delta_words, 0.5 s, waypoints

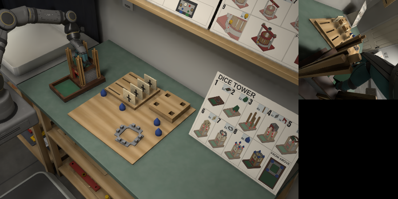R -338 995 1340, -18 97 -17, 67 -1 -75, 54, tips 12 3 105, 20 70 106, 5 70 105. Base. Camera 1119, 0 68 73, 100 0 0

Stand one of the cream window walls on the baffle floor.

R up 108 open 17t500494500i500510500m500511500 B500500500
